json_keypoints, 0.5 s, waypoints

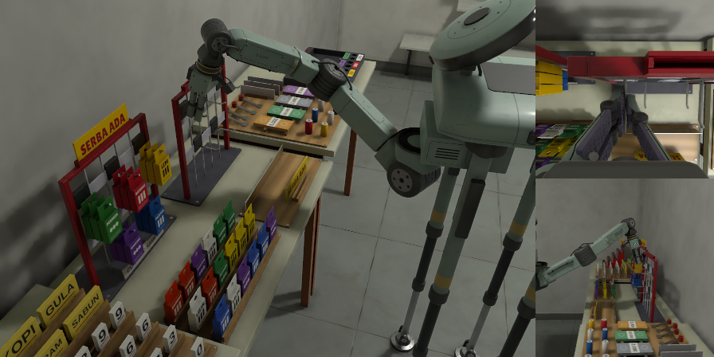R 848 11 1062, 33 -4 -94, -12 -99 0, 3. Base. Camera 368 1159 1729, 18 -79 -59, -97 -23 0
{"arm": {"points": [808.5, 16.0, 1175.6, 849.2, 22.3, 1062.3, 846.3, -0.6, 1062.4]}, "base": [0.0, 0.0, 0.000]}

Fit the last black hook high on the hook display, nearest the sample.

{"arm": {"points": [808.5, 16.2, 1158.6, 849.3, 20.8, 1045.4, 846.8, 1.0, 1045.5]}}
